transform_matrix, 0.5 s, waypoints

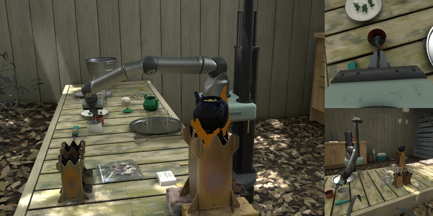R 712 -171 87, -11 -60 -79, -98 17 0, 6. Base. Camera 646 1833 679, -16 -95 -28, -99 17 -2
matrix: -0.136 -0.985 -0.108 0.712 -0.783 0.173 -0.598 -0.171 0.607 0.003 -0.794 0.087; gripper: 0.006
base: 0.000 0.000 0.000

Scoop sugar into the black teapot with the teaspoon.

matrix: -0.163 -0.985 -0.059 0.713 -0.930 0.173 -0.325 -0.166 0.330 0.002 -0.944 0.079; gripper: 0.000
